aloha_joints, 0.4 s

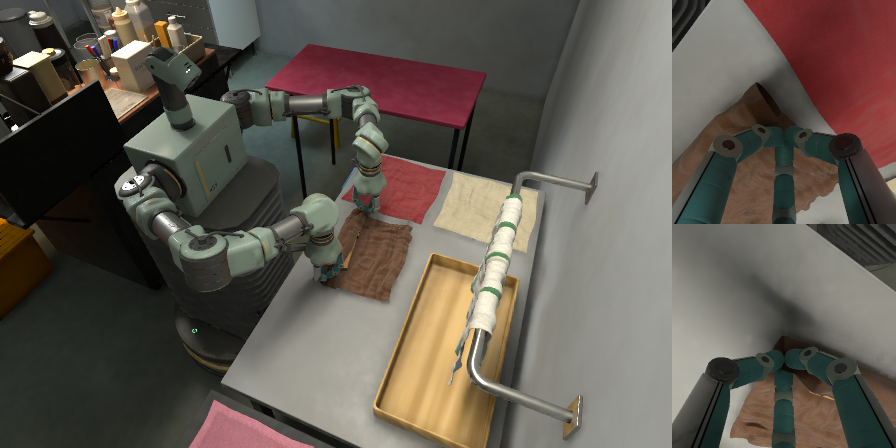R joints 105 29 -107 102 -107 94 132, 489 -121 822, 0 0 -100, 0 100 0, 2, tips 0 -9 145, 8 5 146, -8 4 145. L joints 89 32 -81 98 -132 122 102, 512 146 831, 0 0 -100, 19 98 0, 0, tips 0 9 145, 7 -4 145, -5 -3 144. Torso joints 204. Base. Camera 839 -732 1769, -31 61 -73, 91 41 -4
[1.550, 0.556, -1.409, 1.705, -2.309, 2.132, 1.787, 0.00, 0.000, 0.009, 0.145, 0.007, -0.004, 0.145, -0.005, -0.003, 0.144, 1.841, 0.502, -1.864, 1.782, -1.863, 1.640, 2.302, 0.02, 0.000, -0.009, 0.145, 0.008, 0.005, 0.146, -0.008, 0.004, 0.145, 0.204, 0.000, 0.000, 0.000]

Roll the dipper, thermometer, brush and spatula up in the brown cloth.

[1.540, 0.540, -1.418, 1.655, -2.316, 2.110, 1.764, 0.00, 0.000, 0.001, 0.141, -0.002, 0.002, 0.139, 0.003, 0.001, 0.139, 1.828, 0.484, -1.871, 1.718, -1.861, 1.635, 2.258, 0.00, 0.000, -0.002, 0.142, -0.002, -0.001, 0.139, 0.002, -0.001, 0.139, 0.204, 0.000, 0.000, 0.000]
